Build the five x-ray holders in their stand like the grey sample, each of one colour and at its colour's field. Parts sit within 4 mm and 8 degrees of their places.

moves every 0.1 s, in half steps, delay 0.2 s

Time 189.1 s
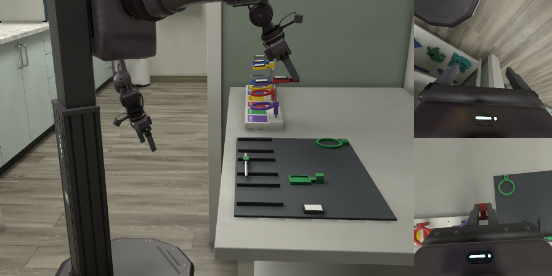C518 R564569610550587497493500400017e520497542 L436662714526596514452500588110e396539755

R476482603e512412625
R477494604e501426632
R477502604500500500500e499456627
R477512604e503488620
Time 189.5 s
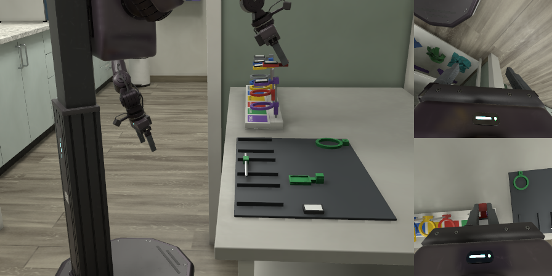C518 R559563633550587496493500400017e526477567 L436662714526596514452500588110e395539755

R479520603e503508612
R481524597503500500500e499518605
R482526590e494522595
R484524570
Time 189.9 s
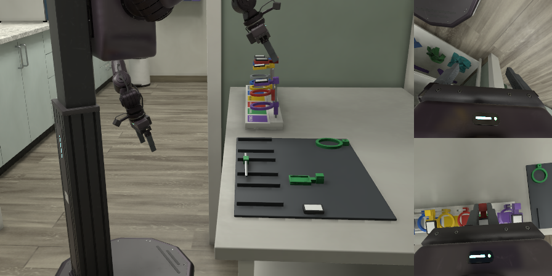C518 R555565656550587495492499400017e526472594 L436662715526596514452500588110e395539755

R488518549
R494508521
hold
hold
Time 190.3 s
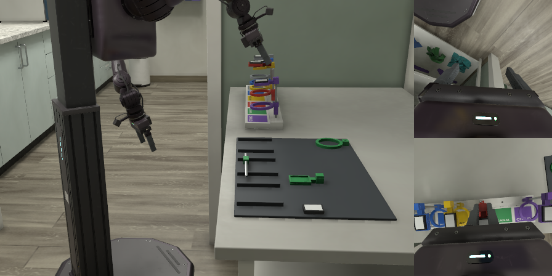C518 R552570673550587496492500400017e524476611 L436662715526596514452500588110e395539755

R500498497
R501498499
R508500497499500499500
R517502494498500496500
